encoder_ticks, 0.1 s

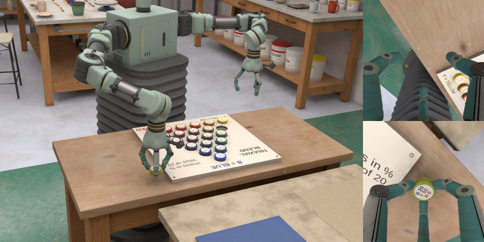R joints 89 48 -104 73 -113 90 -82, 569 -386 48, 0 0 -100, -17 -99 0, 40, tips 0 -28 146, 25 14 146, -24 14 146. L joints 91 63 -91 121 -125 108 4, 411 308 129, 0 0 -100, 94 -34 0, 91, tips 0 54 147, 46 -27 147, -47 -27 146. Torso joints 382. Base. Camera 1593 -1273 853, -65 63 -42, 69 73 4
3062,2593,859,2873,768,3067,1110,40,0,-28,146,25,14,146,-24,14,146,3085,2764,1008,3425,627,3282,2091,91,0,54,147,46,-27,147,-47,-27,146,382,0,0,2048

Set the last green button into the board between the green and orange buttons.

3082,2580,876,2986,732,3106,1356,25,0,-14,141,8,4,138,-8,4,139,3085,2764,1008,3425,627,3281,2090,91,0,54,147,46,-27,147,-47,-26,147,382,0,0,2048
